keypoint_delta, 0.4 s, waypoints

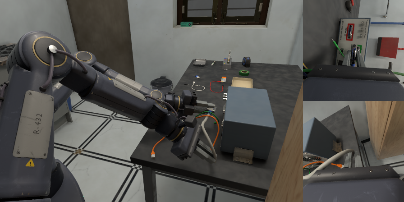R 156 450 466, 76 63 -17, -43 29 -85, 8. L 207 419 699, 97 24 6, 24 -97 -4, 17. Camera 1320, -3 47 88, 100 5 0

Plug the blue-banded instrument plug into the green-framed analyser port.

R509499499497504492503499505 L510522486498465517514434514
